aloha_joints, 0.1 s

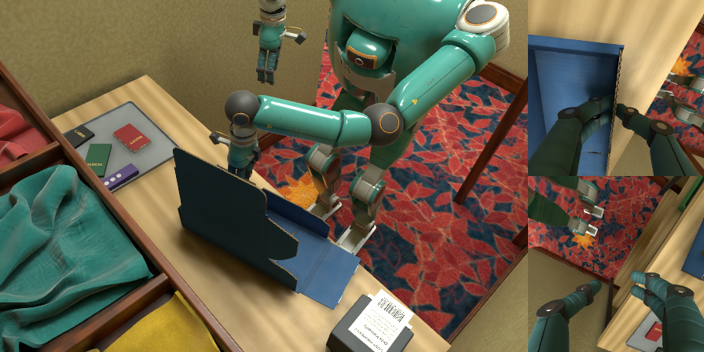R joints 98 64 -52 131 102 -101 65, 360 -137 965, 0 0 -100, 90 43 0, 40, tips 0 -29 146, 12 28 146, -12 28 147. L joints 91 14 -40 57 52 -104 64, 584 -17 828, 0 1 -100, -97 -24 0, 0, tips 0 5 144, 12 -8 146, -12 -9 145. Torso joints 416. Base. Camera 1060 456 1669, -48 -41 -77, -67 74 2
[1.592, 0.240, -0.703, 1.000, 0.909, -1.811, 1.112, 0.00, 0.000, 0.005, 0.144, 0.012, -0.008, 0.146, -0.012, -0.009, 0.145, 1.708, 1.111, -0.903, 2.285, 1.781, -1.766, 1.135, 0.31, 0.000, -0.029, 0.146, 0.012, 0.028, 0.146, -0.012, 0.028, 0.147, 0.416, 0.000, 0.000, 0.000]

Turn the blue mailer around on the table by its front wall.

[1.623, 0.189, -0.684, 0.909, 0.870, -1.787, 1.256, 0.00, 0.000, -0.016, 0.131, 0.012, 0.011, 0.137, -0.012, 0.009, 0.136, 1.708, 1.111, -0.903, 2.285, 1.781, -1.765, 1.135, 0.32, 0.000, -0.029, 0.146, 0.012, 0.028, 0.146, -0.012, 0.028, 0.147, 0.416, 0.000, 0.000, 0.000]
